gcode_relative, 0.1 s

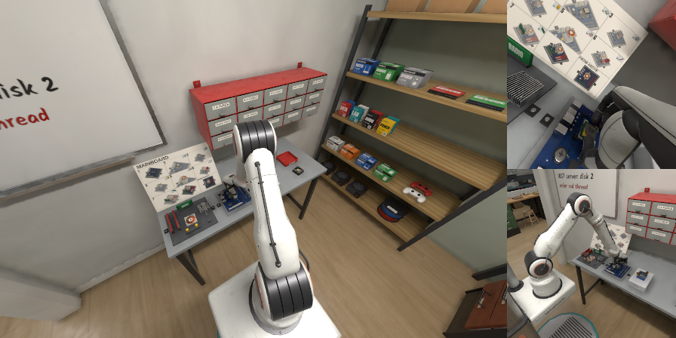R 654 -112 18, 1 0 -100, 100 2 1, 18, tips 24 39 155, 24 95 157, 9 62 105, -14 57 92, -31 56 83. Base. Camera 13 113 880, 61 -37 -70, -52 -85 0

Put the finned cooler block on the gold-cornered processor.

G91 G1 X-1.1 Y6.5 Z13.9 A1.2 B0.0 C0.0 S33.5
M100 (thumb) -4.1 -2.7 5.0
M100 (index) -0.1 -1.1 3.0
